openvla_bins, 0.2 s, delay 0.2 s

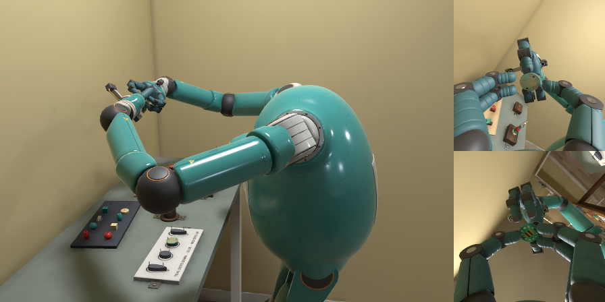R -256 -159 1254, -17 29 -94, 79 61 5, 23, tips 0 -21 130, 12 18 131, -12 18 130. L -257 -158 1258, 8 -34 94, 79 -55 -27, 37, tips 0 28 130, 12 -27 131, -12 -27 131. Base. Camera 577, -1 -95 -30

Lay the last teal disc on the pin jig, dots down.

128 128 128 128 128 128 16 128 128 128 128 128 128 128 128 128 128 128 128 128 128 128 61 128 124 128 128 132 128 128 132 128 128 128 128
